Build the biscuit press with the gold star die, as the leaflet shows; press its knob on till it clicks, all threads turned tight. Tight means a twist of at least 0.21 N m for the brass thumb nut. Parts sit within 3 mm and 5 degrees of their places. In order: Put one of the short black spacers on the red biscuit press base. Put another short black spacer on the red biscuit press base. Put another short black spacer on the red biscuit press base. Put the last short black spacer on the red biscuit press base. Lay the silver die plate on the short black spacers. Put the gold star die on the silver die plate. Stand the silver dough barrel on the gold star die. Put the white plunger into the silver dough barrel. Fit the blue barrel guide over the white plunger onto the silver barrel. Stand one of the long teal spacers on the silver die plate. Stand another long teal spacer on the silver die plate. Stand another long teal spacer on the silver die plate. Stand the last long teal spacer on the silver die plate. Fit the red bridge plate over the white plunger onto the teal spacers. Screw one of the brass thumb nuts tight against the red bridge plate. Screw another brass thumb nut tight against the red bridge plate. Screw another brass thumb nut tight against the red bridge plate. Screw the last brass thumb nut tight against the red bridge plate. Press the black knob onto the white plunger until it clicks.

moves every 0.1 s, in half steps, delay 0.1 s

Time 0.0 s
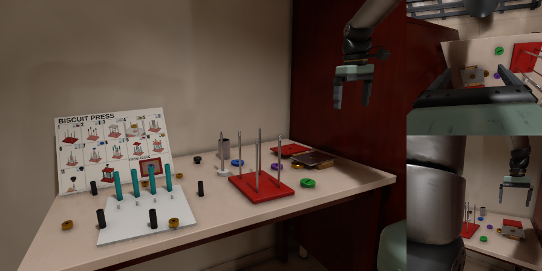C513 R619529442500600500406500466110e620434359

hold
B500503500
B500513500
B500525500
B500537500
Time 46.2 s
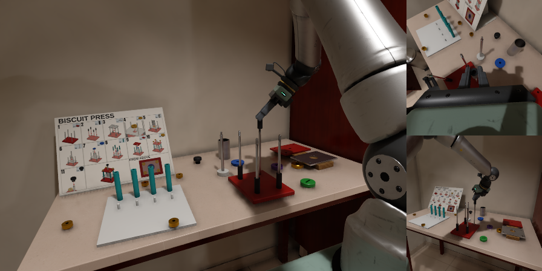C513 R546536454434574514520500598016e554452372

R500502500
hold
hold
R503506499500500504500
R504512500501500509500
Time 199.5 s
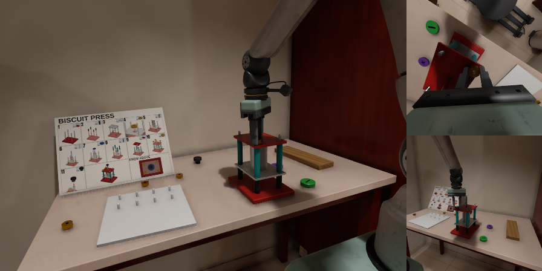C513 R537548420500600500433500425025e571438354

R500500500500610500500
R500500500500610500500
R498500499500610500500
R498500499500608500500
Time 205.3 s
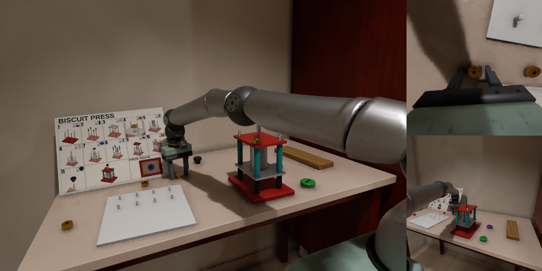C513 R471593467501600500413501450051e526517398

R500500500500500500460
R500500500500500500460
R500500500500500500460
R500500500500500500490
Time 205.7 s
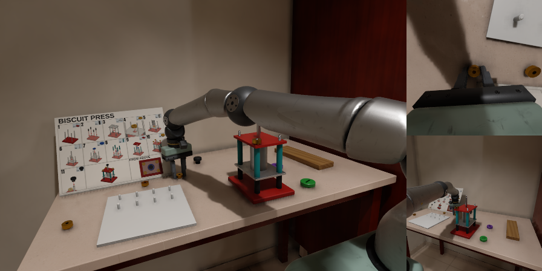C513 R471593467501600500413501450026e526517398

R500500500500500500490
R500500500500500500490
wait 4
R501474498500494500500
R503444497500482500500
R517416496500460500500
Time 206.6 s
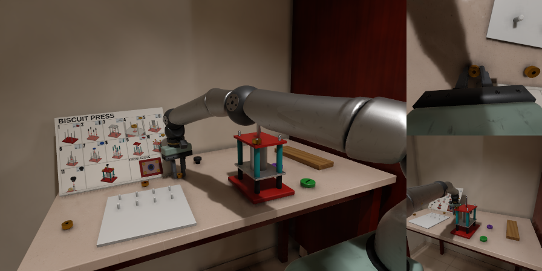C513 R471591467501600500414501449026e526515398

R529408492498436499500
R544406485498418499500e558400499
R555416481500408500500
R562424479500404500500
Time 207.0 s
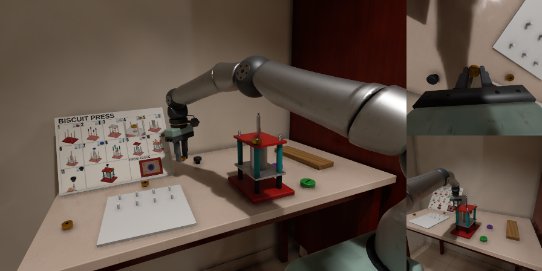C513 R476572465501600500445500416026e534496398

R564434478500404500500
R566442479498402499500
R569446478498402499500
R570450476500402500500
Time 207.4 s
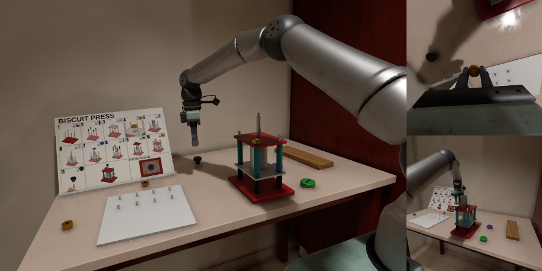C513 R491557461500600501516501401026e550477396

R574452475500402500500
R579454473498402499500
R585456471498404499500e587458476
R589460470500412500500e587460470
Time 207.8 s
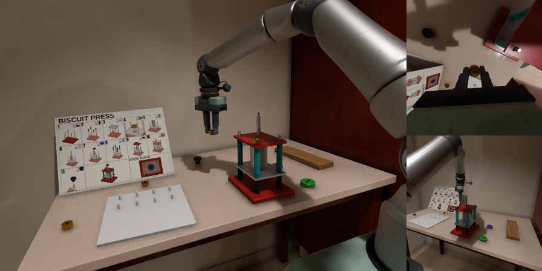C513 R507546455500600500579500439026e568465391

R586466472500424500500e579464464
R568476475500446500500
R547490484498468499500
R524512492498484499500
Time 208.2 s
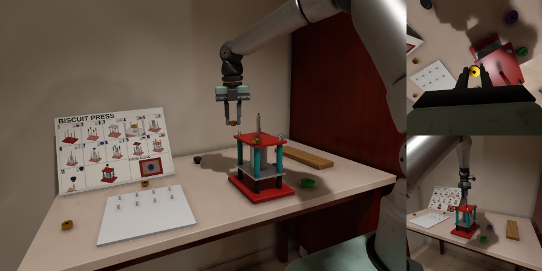C513 R525539449499600501600501490026e584457384

R507526498
R500520500
hold
hold
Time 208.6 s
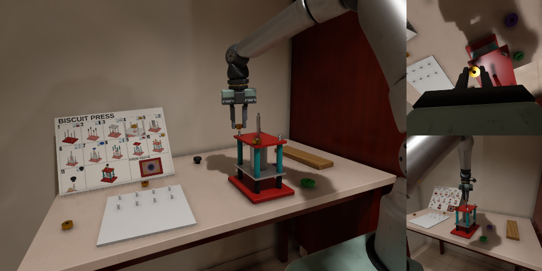C513 R528542448499600500600501498026e587457384

hold
hold
R503506499
R503512499
R503514499
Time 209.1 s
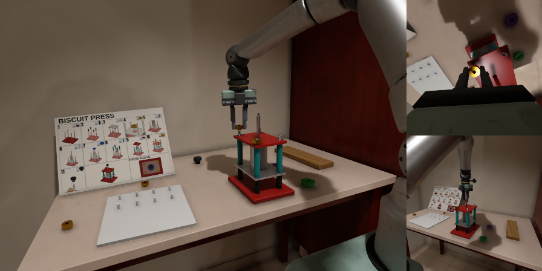C513 R529543448500600500600500497026e587457384

R500512500
hold
hold
hold
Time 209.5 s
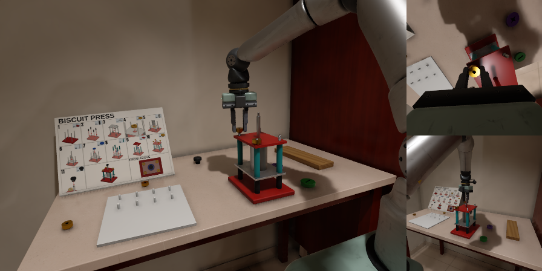C513 R529545448500600500600500497026e587458384

R498504499
R498508499
R500510500
R502508501500508500500
R500504500500544500500
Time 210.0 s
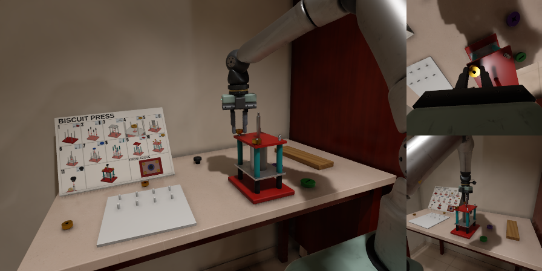C513 R528547448500600500600500497026e587458385

R500502500500582500500
R500502500500602500500
R500502500500608500500
R500502500500608500500
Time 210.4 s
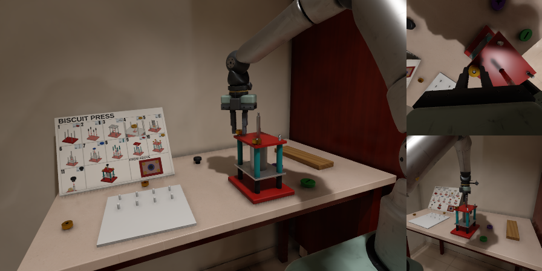C513 R528547448500600500585501447025e582456382

R500502500500608500500
R500502500500608500500
R500502500500610500500e478492491
R500502500500610500500
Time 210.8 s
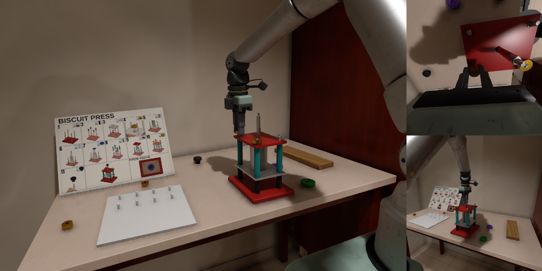C513 R528547448500600500518500402025e576453379

R500502500500610500500
R500502500500608500500
R500502500500608500500
R501502498500610500500
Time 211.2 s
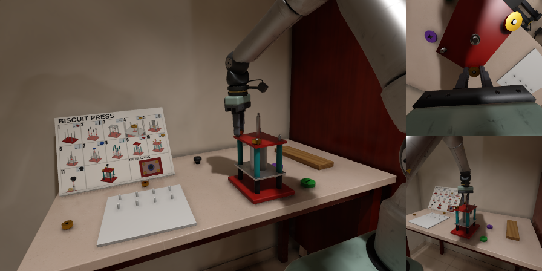C513 R528547448500600500431500427025e569451376

R501502498500610500500
R501500498500608500500
R501500498500608500500
R501500498500608500500
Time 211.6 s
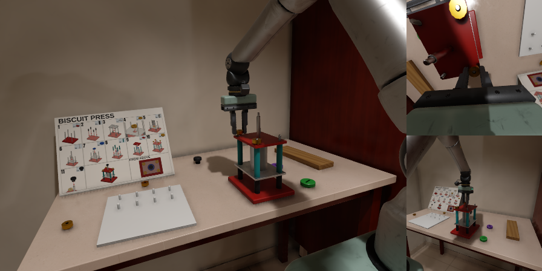C513 R529547448500600500400500502025e563450374

R501500498500608500500
R501500498499610502500
R501500498499610502500
R501500498500610500500e483500493
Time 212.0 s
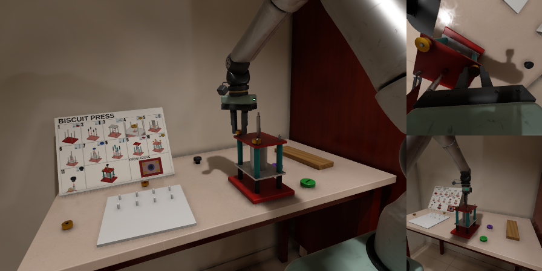C513 R529547448500600500427500568025e559450372

R501500498500608500500
R501500498500608500500
R501500498500608500500
R501500498500610500500
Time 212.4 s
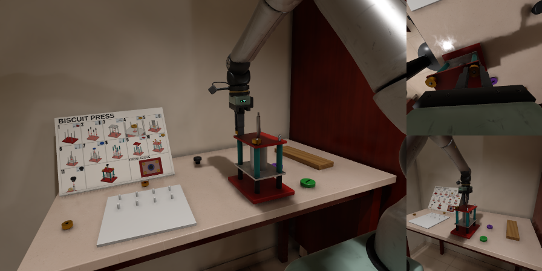C513 R529547448500600500512500599025e553450370

R501500498500610500500
R501500498500606500500
R500500500500596500500
R500500500500560500500
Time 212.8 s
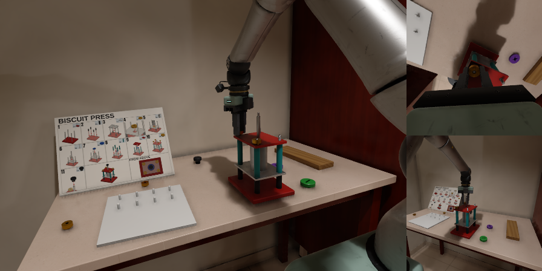C513 R529547448499600500574500567025e549450368

R500500500500522500500
hold
hold
R500500500500498500511
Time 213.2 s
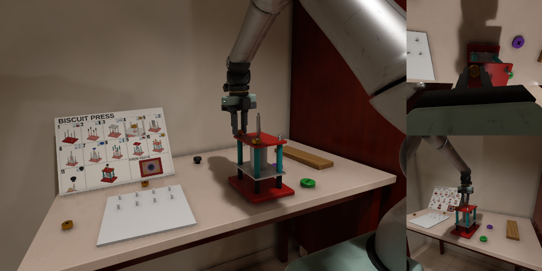C513 R529547448499600500590500544025e547450367

hold
R500500500500500500500
hold
R500500500500498500500
R500504500500484500500
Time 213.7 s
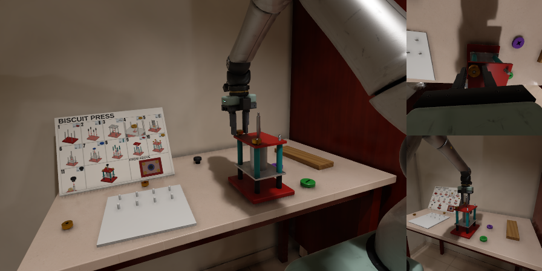C513 R529547448499600500589500545036e547450367

R500506500500466500500
R500506500500448500500
R499502502500434500500
R500500500500416500500
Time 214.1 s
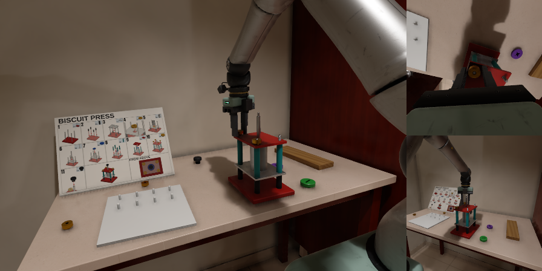C513 R529548448500600500572500570036e548450368

R500500500500400500500
R500500500500392500500
R500500500500390500500e530498512
R500500500500390500500
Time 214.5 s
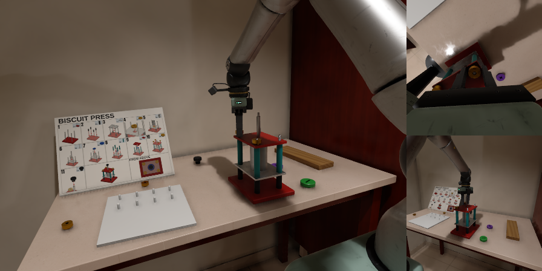C513 R528548448500600500493500600036e555450371

R500500500500392500500
R500500500500392500500
R500500500500390500500
R500500500500392500500
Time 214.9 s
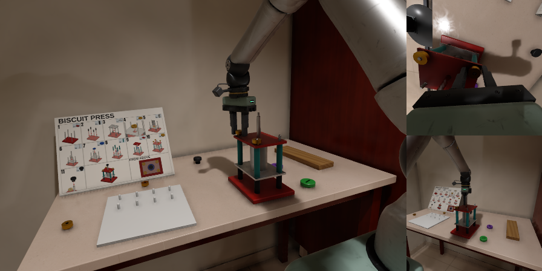C513 R529548448500600500421500562036e560450373

R500500500500392500500
R500500500500392500500
R500500500500392500500
R500500500500390500500
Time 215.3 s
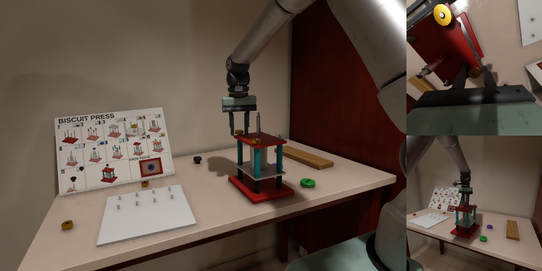C513 R528548448500600500400500494036e564450374

R502500501500390500500e531506514
R502500501500392500500
R500500500501392498500
R498500499501390498500
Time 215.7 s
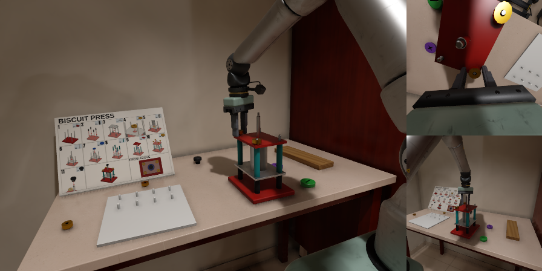C513 R529548448500600500437500422036e570451377

R500500500500390500500
R502500501500392500500
R500500500500392500500
R500500500500392500500
